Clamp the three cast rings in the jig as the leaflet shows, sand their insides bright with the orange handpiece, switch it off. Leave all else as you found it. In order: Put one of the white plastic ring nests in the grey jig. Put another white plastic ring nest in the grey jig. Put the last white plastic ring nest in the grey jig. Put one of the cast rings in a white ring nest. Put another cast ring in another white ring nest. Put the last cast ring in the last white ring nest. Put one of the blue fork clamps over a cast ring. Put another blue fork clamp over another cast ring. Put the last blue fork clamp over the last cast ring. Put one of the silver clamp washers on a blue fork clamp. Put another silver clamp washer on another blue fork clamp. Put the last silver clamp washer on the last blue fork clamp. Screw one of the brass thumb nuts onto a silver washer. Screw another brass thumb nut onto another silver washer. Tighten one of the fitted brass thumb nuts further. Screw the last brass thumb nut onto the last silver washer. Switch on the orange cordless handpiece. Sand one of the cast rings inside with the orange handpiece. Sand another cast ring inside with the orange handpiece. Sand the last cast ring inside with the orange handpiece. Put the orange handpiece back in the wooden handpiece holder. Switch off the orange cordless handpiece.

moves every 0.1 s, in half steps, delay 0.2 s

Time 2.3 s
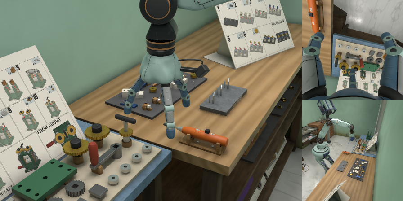C528 R501602426501600500427500432142t500418647i571541647m429541647e585520413

hold
B501499501
B503495503
B506489505
B509484508
B512479511
B515475513
B517471515
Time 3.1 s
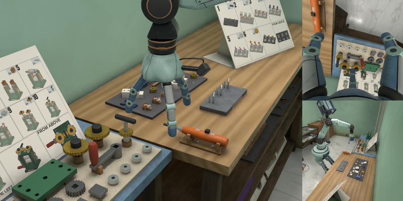C528 R503602429501600500428500431142t500418647i571541647m429541647e586520417

B518468517
B519466518
B521465518
B522464518
B521464519
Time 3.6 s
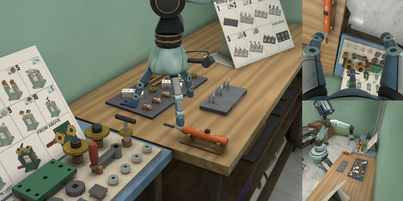C528 R506602439501600500432500427142t500418647i571541647m429541647e591520432

B520465518
B519466518
B518469516
B517472515
B515476513
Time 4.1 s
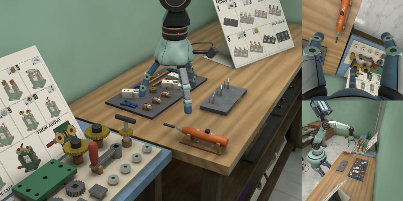C528 R510602451501600500437500423142t500418647i571541647m429541647e595520451

B511480510
B508484508
B506490505
B503495503
hold
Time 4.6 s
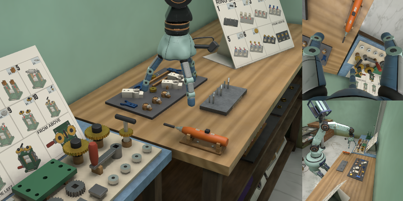C528 R512602461501600500441500420142t500418647i571541647m429541647e597520463

hold
B501499500
B502497501
B503496502
B503495503
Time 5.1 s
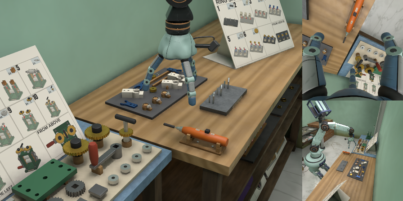C528 R512602461501600500441500419142t500418647i571541647m429541647e597520464

B503495503
B503495503
B503494503
B503493503
B504492503
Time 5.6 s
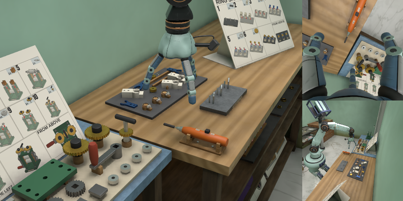C528 R512602463501600500442500419142t500418647i571541647m429541647e597520467

B505492504
B505492505
B505492505
B505491504
B505491504
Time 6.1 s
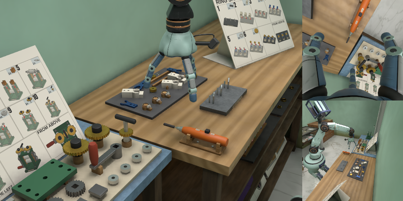C528 R513602466501600500443500418142t500418647i571541647m429541647e597520471

B505491505
B505491505
B505490505
B506490505
B506491505
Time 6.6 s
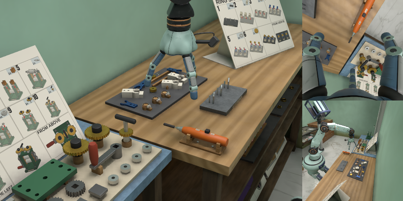C528 R513602469501600500444500417142t500418647i571541647m429541647e598520476

B505491505
B505491504
B505492504
B504492504
B504493504
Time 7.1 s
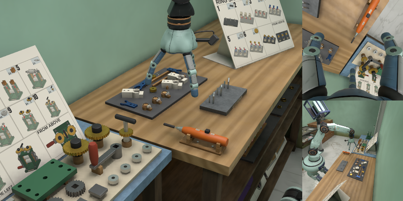C528 R514602473501600500446500416142t500418647i571541647m429541647e598520481

B504493504
B504494503
B503494503
B503495503
B502495502
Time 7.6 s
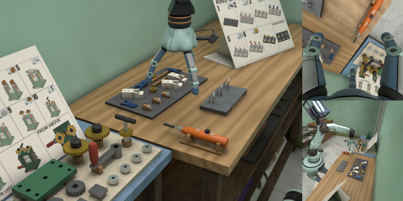C528 R514602476501600500447500415142t500418647i571541647m429541647e598520485

B502496502
hold
B501498501
hold
hold
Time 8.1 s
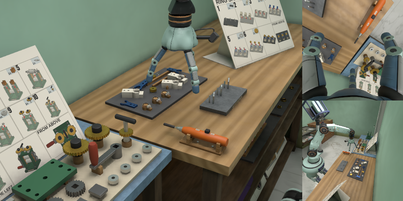C528 R515602477501600500448500415142t500418647i571541647m429541647e599520487

hold
hold
hold
hold
hold
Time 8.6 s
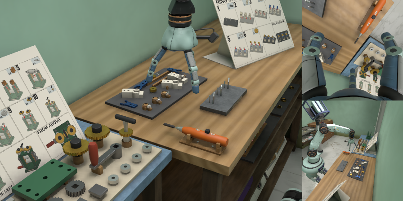C528 R515602477501600500448500415142t500418647i571541647m429541647e599520487

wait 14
R500494500
R500480500e502482500
R500464500e502464498
R498452500e502456498
R498450500e502458498
R500454500e502458500
